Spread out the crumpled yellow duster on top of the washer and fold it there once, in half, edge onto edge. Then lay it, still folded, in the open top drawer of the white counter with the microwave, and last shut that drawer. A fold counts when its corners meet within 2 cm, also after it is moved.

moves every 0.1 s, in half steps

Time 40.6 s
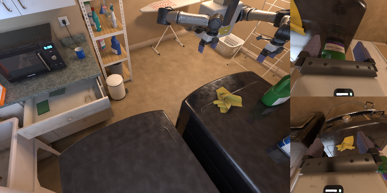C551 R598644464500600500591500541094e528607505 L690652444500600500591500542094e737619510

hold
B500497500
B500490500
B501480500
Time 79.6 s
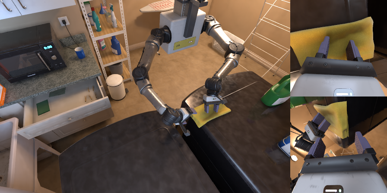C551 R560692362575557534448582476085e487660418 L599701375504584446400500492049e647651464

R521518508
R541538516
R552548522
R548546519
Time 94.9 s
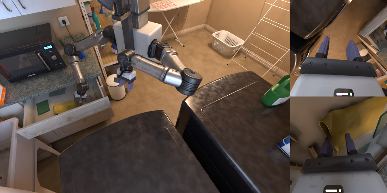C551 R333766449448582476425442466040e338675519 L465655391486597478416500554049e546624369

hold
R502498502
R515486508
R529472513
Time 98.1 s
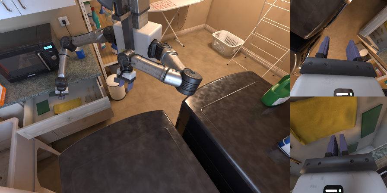C551 R305747445466593485416462462009e335662521 L465655391486597478416500554049e546624369

R402544476497500506500e511528437
R418538479497500508500
R435532485
R455532489498500504500
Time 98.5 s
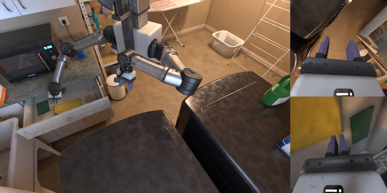C551 R288756441462591484417459462009e337669509 L465655391486597478416500554049e546624369

R465532490498500502503
R475536491498498500503
R479540492500500500503
R481542494500500502503
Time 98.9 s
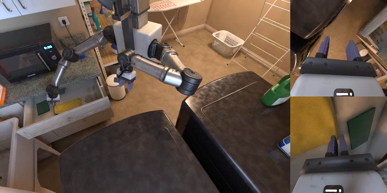C551 R281763439462591483417458463009e341676501 L465655391486597478416500554049e546624369

R485540494500500502503
R490524497500500500495
R498504498
R514474503
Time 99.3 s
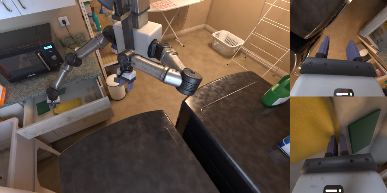C551 R279768438462591483417458463006e345682495 L465655391486597478416500554049e546624369

R533450512
R560452526
R589476537
R606496541
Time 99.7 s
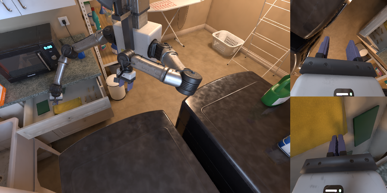C551 R291760443461590482418457463004e338670510 L465655391486597478416500554049e546624369

R606502543
R604504541
R602506541
R591512536
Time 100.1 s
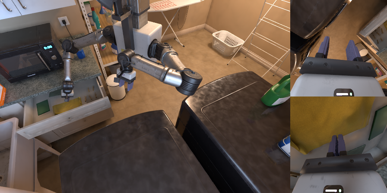C551 R313761451461590482418457463004e336668523 L465655391486597478416500554049e546624369

R573516530e502504520
R556526524
R544530519
R536526518
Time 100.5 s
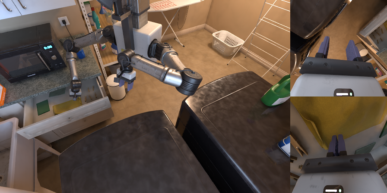C551 R325766457461590482418457463004e337670526 L465655391486597478416500554049e546624369

R531516513
R527508513
R527506511
R517502508
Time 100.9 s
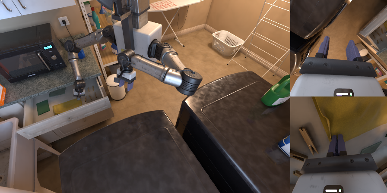C551 R331768459461591482418457463004e338672527 L465655391486597478416500554049e546624369

R508496503
R502470498
R505440494500500498504
R508418483502500496500
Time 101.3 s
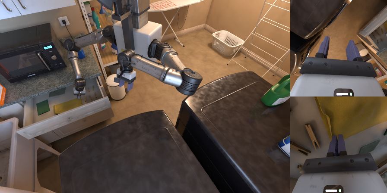C551 R333762459462591482417458463004e337669530 L465655391486597478416500554049e546624369

R513408469505500492506e488454501
R518406460505500488500
R516408459505500488508
R516416463505500490500
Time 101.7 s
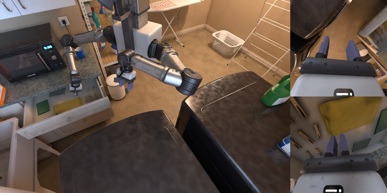C551 R336743452468594485415465461012e335661529 L465655391486597478416500554049e546624369

R515430467505500490500
R510458481
R503484492
hold
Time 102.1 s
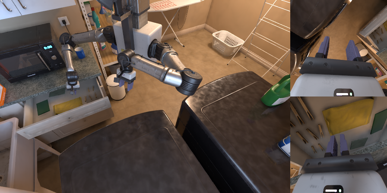C551 R338733448472595488413469461012e334657527 L465655391486597478416500554049e546624369

hold
R488500477500498500500
R479500454502496502500
R471498431502494502500e501502436
